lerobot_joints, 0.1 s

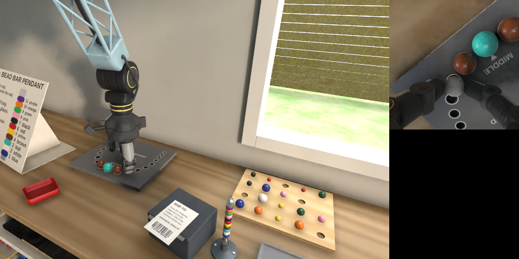R joints -15 51 -1 99 2 31 -40, 720 178 46, -1 1 -100, 59 80 0, 21, tips 0 -23 176, 30 111 168, 0 22 178, -30 110 167. Torso joints 634. Camera 277 -290 480, 79 42 -44, 48 -88 3
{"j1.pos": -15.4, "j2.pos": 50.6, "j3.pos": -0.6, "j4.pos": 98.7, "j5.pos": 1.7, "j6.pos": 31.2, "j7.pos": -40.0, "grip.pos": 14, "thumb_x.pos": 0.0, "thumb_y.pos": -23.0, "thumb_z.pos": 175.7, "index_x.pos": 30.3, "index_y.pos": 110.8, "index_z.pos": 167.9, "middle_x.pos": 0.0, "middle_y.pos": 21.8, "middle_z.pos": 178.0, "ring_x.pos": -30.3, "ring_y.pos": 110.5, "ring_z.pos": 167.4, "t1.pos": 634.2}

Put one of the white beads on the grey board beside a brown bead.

{"j1.pos": -15.3, "j2.pos": 51.0, "j3.pos": -0.6, "j4.pos": 98.7, "j5.pos": 1.7, "j6.pos": 30.6, "j7.pos": -40.0, "grip.pos": 4, "thumb_x.pos": 0.0, "thumb_y.pos": -19.6, "thumb_z.pos": 174.6, "index_x.pos": 30.3, "index_y.pos": 111.1, "index_z.pos": 167.1, "middle_x.pos": 0.0, "middle_y.pos": 17.1, "middle_z.pos": 176.6, "ring_x.pos": -30.3, "ring_y.pos": 110.5, "ring_z.pos": 167.3, "t1.pos": 634.3}
